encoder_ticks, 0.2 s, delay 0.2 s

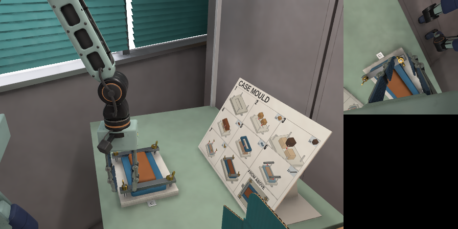R joints 9 31 -2 127 4 22 -89, 405 -73 68, 1 0 -100, -96 26 -1, 42. Torso joints 394. Base. Camera 341 -709 568, 28 86 -42, 95 -31 -1
2151,2404,2020,3488,2090,2297,1034,42,394,0,0,2048

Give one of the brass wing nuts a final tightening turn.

2151,2404,2020,3488,2090,2297,1034,0,394,0,0,2048
